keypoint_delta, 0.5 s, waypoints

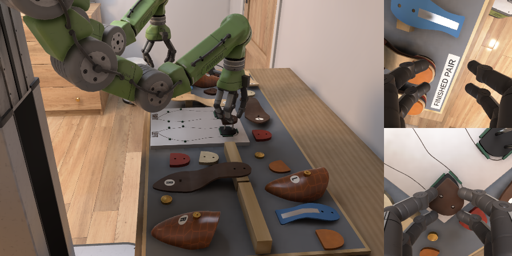R 121 480 965, 0 100 1, 63 -1 78, 26, tips 19 -21 146, 18 21 147, -18 20 147, -18 -23 147. L -125 441 1341, 0 100 0, -93 0 -37, 52, tips 18 34 146, 18 -34 146, -18 -34 146, -18 34 146. Base. Camera 565, 0 48 88, 100 -1 0

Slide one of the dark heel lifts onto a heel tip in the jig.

R500532500509500511491500489t499508498i500486495m500487496r500514495 L500500500496500498504500501t500501500i500500500m500499500r500500500 B500500500
